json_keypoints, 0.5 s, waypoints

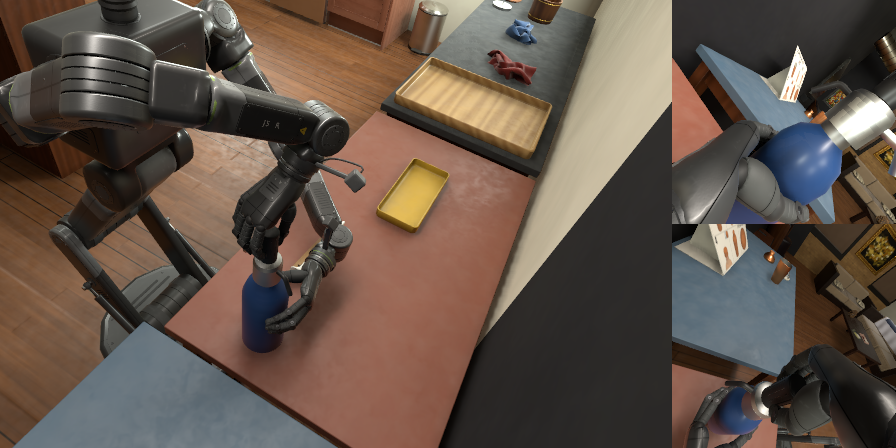R 431 -148 310, 0 0 -100, -28 -96 0, 26, tips 15 26 125, 21 69 126, 4 65 125, -13 67 121, -28 68 110. L 432 -149 137, -64 -76 -9, -77 64 0, 85, tips 15 2 125, 21 -97 125, 4 -98 125, -13 -98 122, -28 -95 107. Base. Camera 692 -581 918, -22 65 -72, 87 47 15
{"right": {"points": [431.2, -147.7, 430.0, 437.4, -126.1, 309.9, 424.5, -170.1, 310.1], "thumb": [15.1, 26.0, 124.5], "index": [21.2, 68.7, 125.7], "middle": [3.9, 65.0, 125.4], "ring": [-12.9, 66.6, 121.3], "little": [-27.9, 68.2, 109.6]}, "left": {"points": [508.9, -57.5, 146.9, 392.1, -115.8, 136.6, 472.4, -182.8, 136.6], "thumb": [15.2, 2.2, 124.5], "index": [20.8, -97.3, 125.2], "middle": [3.8, -97.5, 125.4], "ring": [-12.8, -97.7, 122.0], "little": [-28.3, -95.3, 107.0]}, "base": [0.0, 0.0, 0.000]}

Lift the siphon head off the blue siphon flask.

{"right": {"points": [432.1, -149.2, 429.7, 431.8, -135.7, 309.6, 431.5, -163.4, 309.7], "thumb": [17.0, 45.5, 119.1], "index": [20.3, 56.5, 122.8], "middle": [3.8, 60.7, 124.0], "ring": [-12.8, 60.4, 121.3], "little": [-28.0, 62.5, 109.6]}, "left": {"points": [509.1, -57.3, 146.7, 398.1, -120.5, 136.9, 466.7, -177.8, 136.6], "thumb": [16.2, -42.5, 120.5], "index": [20.2, -74.5, 126.8], "middle": [4.4, -83.6, 124.5], "ring": [-12.7, -91.5, 122.8], "little": [-27.6, -91.2, 108.9]}, "base": [0.0, 0.1, 0.000]}
